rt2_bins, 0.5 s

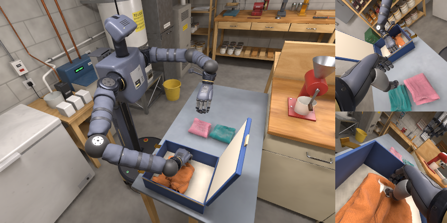R 481 -304 35, 3 25 -97, 12 96 26, 20, tips 15 30 124, 21 64 125, 4 64 125, -13 65 122, -28 67 109. L 535 -77 242, 0 7 -100, 9 99 7, 42, tips 15 -18 124, 21 -75 126, 4 -75 125, -12 -75 122, -27 -78 109. Base. Camera 661 -824 854, -31 70 -64, 94 34 -9

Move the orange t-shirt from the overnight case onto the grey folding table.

0 128 127 139 123 128 128 193 128 128 128 128 128 128 128 128 128 128 129 128 128 128 128 128 128 128 128 128 128 144 128 128 128 128 128 128 128 128 128 128 128 128 128 128 128 128 128 128
